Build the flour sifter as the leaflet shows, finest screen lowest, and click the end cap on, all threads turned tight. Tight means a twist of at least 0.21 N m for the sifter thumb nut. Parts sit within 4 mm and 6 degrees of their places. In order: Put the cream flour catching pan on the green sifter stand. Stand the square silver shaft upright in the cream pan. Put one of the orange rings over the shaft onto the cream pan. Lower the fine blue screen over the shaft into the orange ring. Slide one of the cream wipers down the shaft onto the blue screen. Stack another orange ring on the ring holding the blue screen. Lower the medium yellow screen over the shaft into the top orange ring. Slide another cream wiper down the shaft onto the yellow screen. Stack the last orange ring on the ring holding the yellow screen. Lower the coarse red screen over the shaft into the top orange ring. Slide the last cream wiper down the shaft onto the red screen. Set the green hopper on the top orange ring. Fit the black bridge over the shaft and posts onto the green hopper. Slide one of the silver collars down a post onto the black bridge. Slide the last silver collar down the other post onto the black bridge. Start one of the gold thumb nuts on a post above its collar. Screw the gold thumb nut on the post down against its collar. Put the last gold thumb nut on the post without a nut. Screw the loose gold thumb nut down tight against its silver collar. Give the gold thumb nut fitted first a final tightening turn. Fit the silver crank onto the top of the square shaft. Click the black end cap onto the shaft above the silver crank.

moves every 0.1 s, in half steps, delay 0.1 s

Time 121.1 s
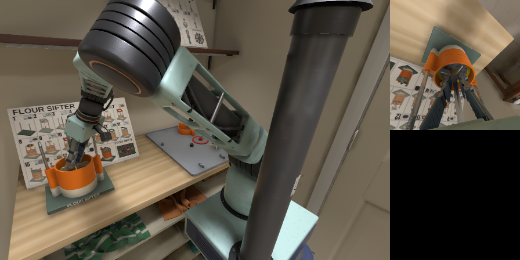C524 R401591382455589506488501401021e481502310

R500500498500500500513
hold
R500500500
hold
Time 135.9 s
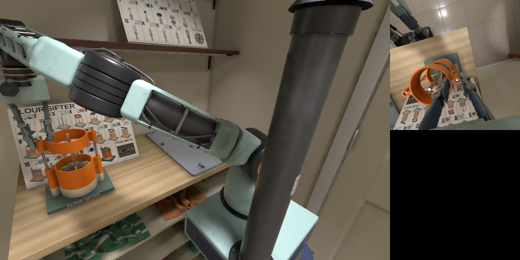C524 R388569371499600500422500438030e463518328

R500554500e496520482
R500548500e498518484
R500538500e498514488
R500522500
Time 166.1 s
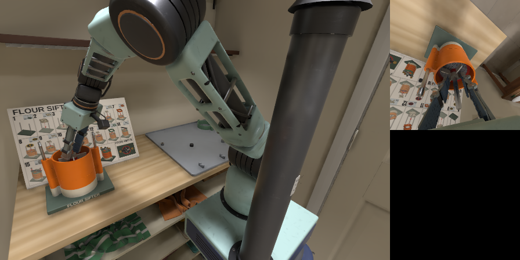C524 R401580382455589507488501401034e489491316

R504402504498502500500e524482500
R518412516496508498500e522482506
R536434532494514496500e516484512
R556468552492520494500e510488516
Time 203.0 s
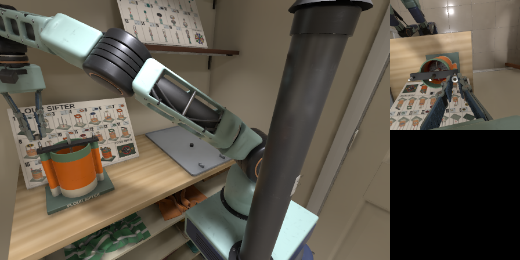C524 R386561370499600501434500425016e466509336

R500512500
R500510498
R500510500
R500510500
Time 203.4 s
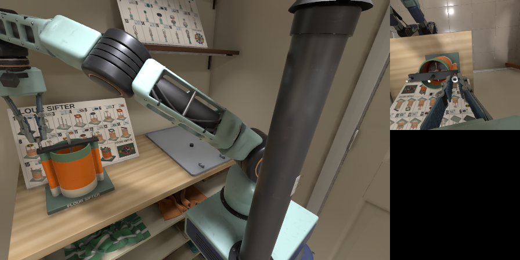C524 R386563370499600501434500425016e466509335

R500510500
R500510500
R500510500
R500510500
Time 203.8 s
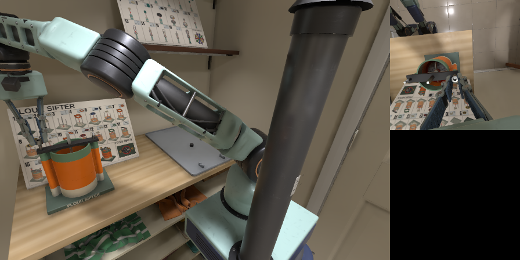C524 R386565371499600501434500425016e466509335

R500510500
R500510500
R500510500
R500510500
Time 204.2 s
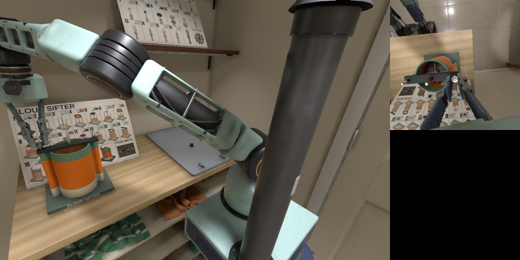C524 R386568371499600501434500425016e466510334

R500510500
R500510500
hold
R500502500
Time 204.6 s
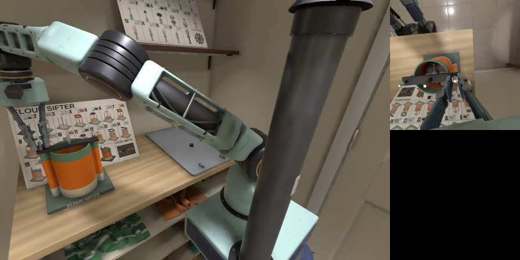C524 R386570371499600501434500425016e466510333

hold
hold
R500500500500500500513
hold
hold
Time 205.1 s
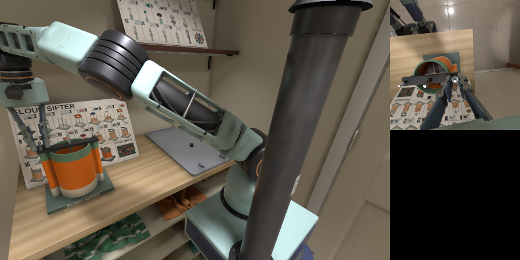C524 R386570371499600501434500425022e466510333

hold
hold
hold
R500472500e498502506
R504444502
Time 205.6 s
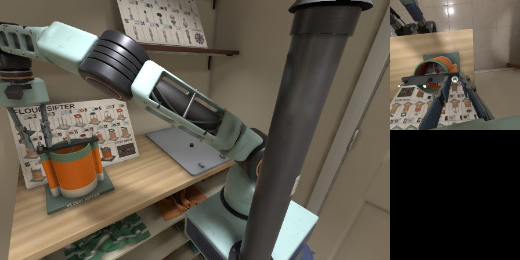C524 R386569370499600501434500425029e466510333

R518430512500502500500
R534432522500508500500
R556452536500514500500
R576478549500516500507
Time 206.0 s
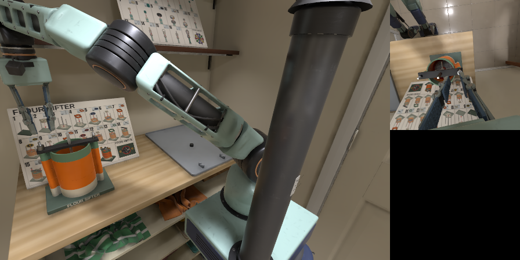C524 R393554375499600501430500429029e470503335

R586498555500518498500e542458472
R588510557500518498500e536466476
R588518557500520498500e536468482
R590520557500520498500e532472488
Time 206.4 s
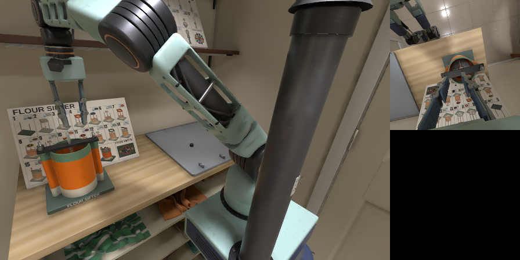C524 R412556387499600501420499440036e480494330

R588524557502520498500e528476492
R586526557502520498500e524478498
R586526557500520498500e522482502
R586524557500518498500e518484506
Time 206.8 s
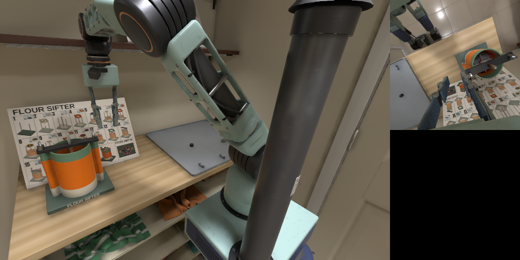C524 R429560398499600501413499451036e484490329

R588526557502518498500e516486510
R586526555502520498500e512488512
R586526557500520498500e508492518
R586524557500520500500e504492522
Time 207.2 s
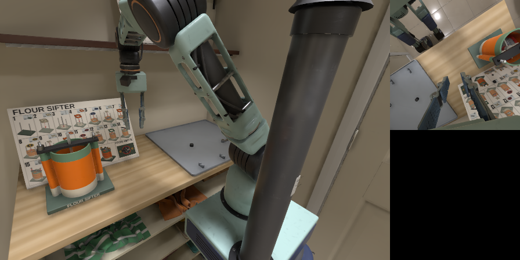C524 R449566411499600501407499464036e488486332

R586524557502518500500
R586526555502518498500
R586526555500520498500
R586526557500520498500e494502540
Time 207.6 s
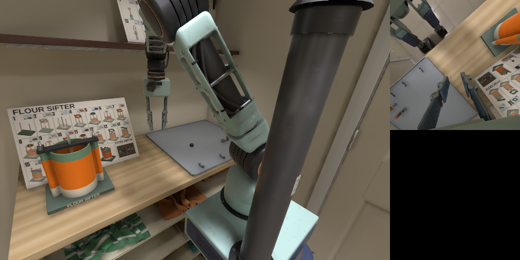C524 R468572423499600501402499478036e490484338

R586526557502520498500e492504542
R586526557502520498500e494504548
R588524555500518500500e496504554
R586524555500518500500
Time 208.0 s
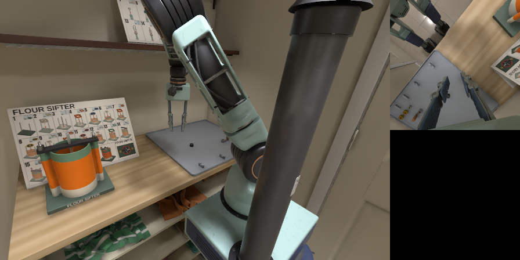C524 R487578435500600501400500493036e489485348

R586526557502520498500
R586526557502520498500
R586526557502518500500e501516570
R588526557502518500500e501520574
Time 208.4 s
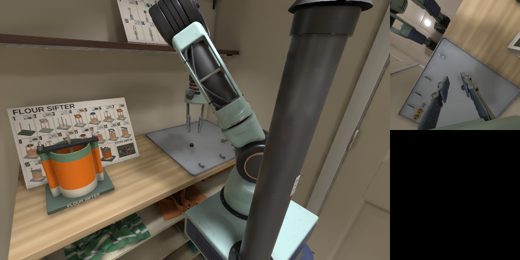C524 R506583447500600500400500508036e489486363

R586526557502520498500e507522576
R586526557502520498500e513524578
R588526557502520500500e517528580
R586524555502520500500e523530580
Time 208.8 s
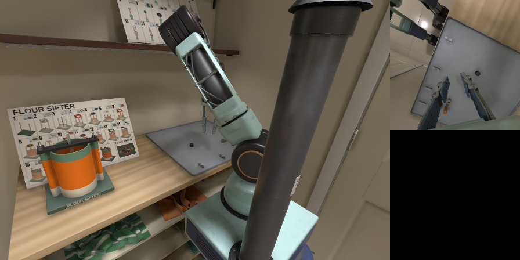C524 R526589459500600501402500522036e491491380

R588524557502520500500e529532578
R586526557502518500500e533536578
R586528555502518498500
R584530555502518498500
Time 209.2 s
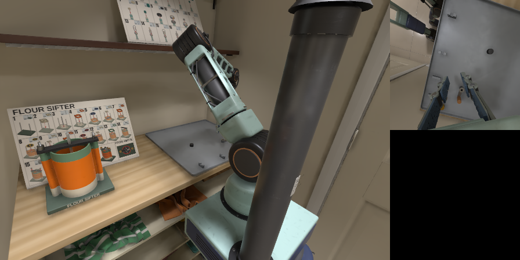C524 R545595471500600500407500536036e497499399

R580536553502518500500
R572542547502516500500
R546544530502512500500e526540542
R520540514
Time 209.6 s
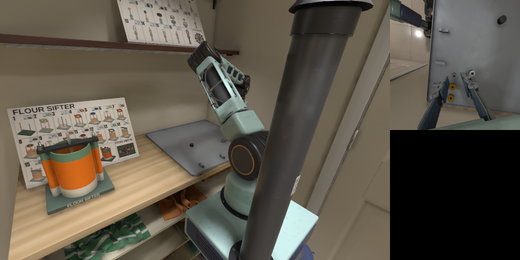C524 R562605482500600500412500548036e509510416

R506526506
R502508502502500498500
hold
hold
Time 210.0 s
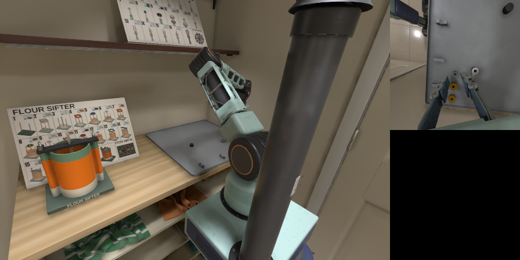C524 R563608483501600501413500549036e510512417

hold
R500514500
R500528500
R500534500
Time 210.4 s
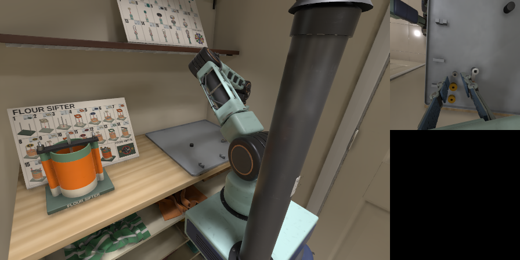C524 R563610483501600501413500549036e509513417

R498530500
R498528500
R500526498
hold
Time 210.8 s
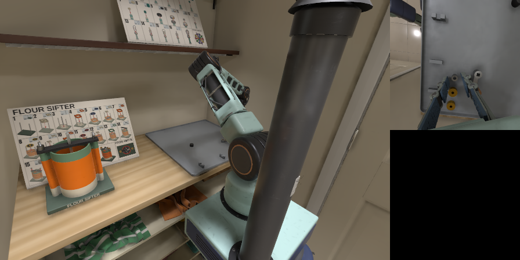C524 R563617483501600501413500549036e509515419

R500504500
hold
R500500500500500500464
hold
hold
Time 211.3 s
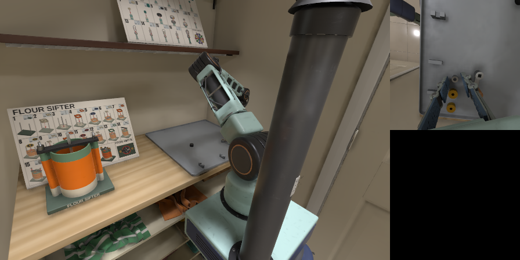C524 R563618483501600501413500549034e510516420

hold
hold
hold
hold
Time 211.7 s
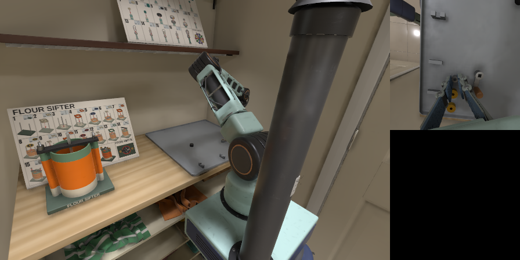C524 R563618483501600501413500549016e510516420

hold
R498472500
R494444498500498500500e492478484
R474430484500492500500
R450434470500488500500
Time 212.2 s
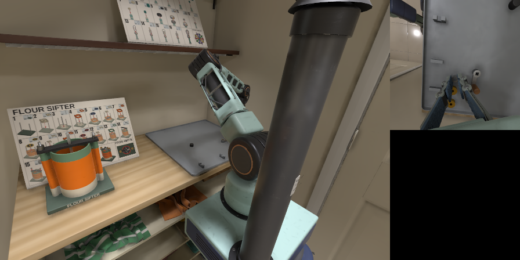C524 R563612483501600501412500548016e509513418

R430442457498482500500
R420454449498478500500e455456432
R414466447498478500500
R412472445498478500500
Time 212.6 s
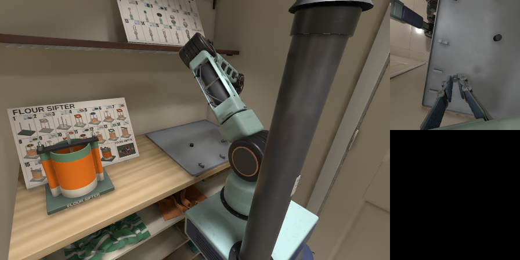C524 R546598473501600502406500535016e498500400

R412474445498476500500e467464424
R412474445498476500500e471470424
R410474445498476500500e477470422
R410476443498476500500e483472422
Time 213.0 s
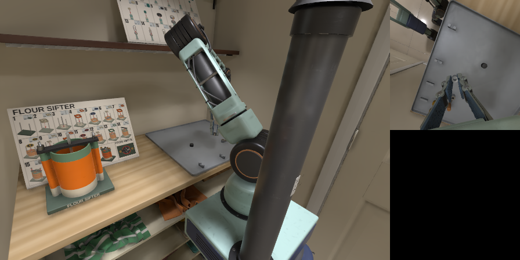C524 R529593462501600502402500520016e492494386

R412476445498478500500e487476426
R412476445498478500500e493478428
R410474445498476500500e497480430
R412474445498476502500e501484432
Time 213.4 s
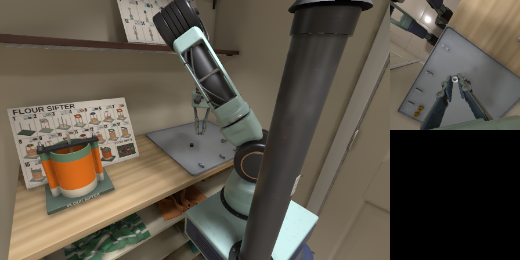C524 R509587450501600502400501503016e489488369

R410476445498476502500e503488436
R412476445498476500500e504490440
R410474445498476500500e504490444
R412474445500478500500e504492450
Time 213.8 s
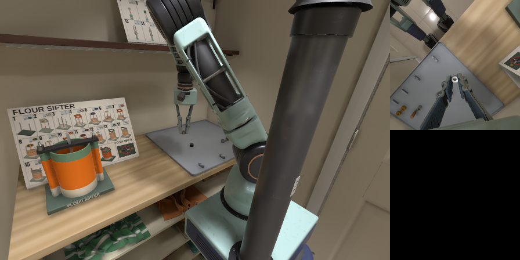C524 R489582438500600502401500484016e489485354

R412476447500478502500e504496454
R412476445498476502500e504500460
R410474445498476500500e502500466
R412474445498476500500e500502470
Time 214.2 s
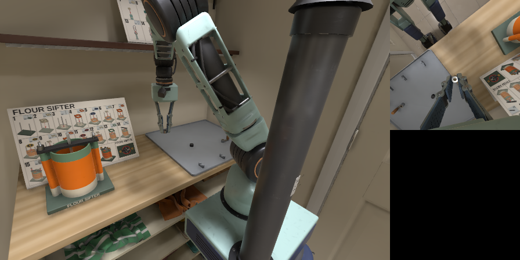C524 R467575425500600502406501465016e490484341

R412476445498476502500e496504472
R412476445500476502500
R410476445500476500500
R412476445498478500500
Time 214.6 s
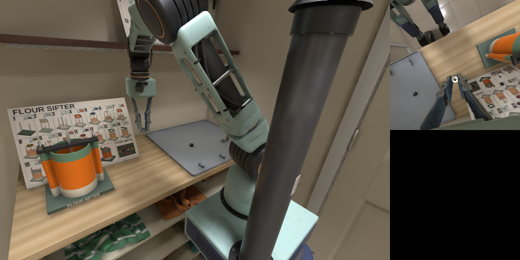C524 R448570413500600502415501448016e489485335

R412476445498478502500e484516488
R412474445500476502500e480518488
R412474447500476502500e478520494
R420478451498480502500
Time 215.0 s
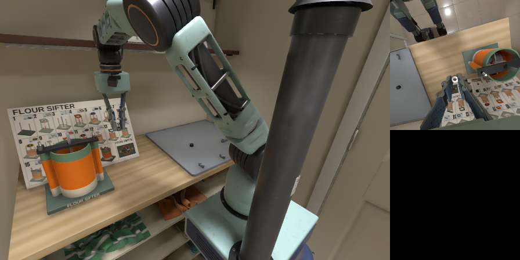C524 R430565402500600502424501435016e486488333

R436484461498484502500
R452486470500486502500
R472492484
R492498496
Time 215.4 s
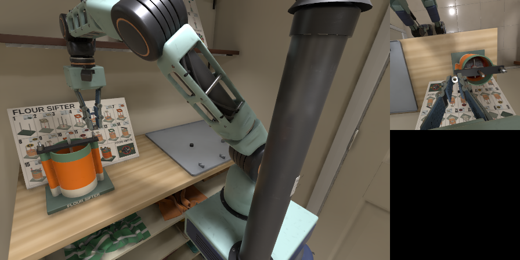C524 R415560393499600502433501425016e481492333

hold
hold
hold
R500504500
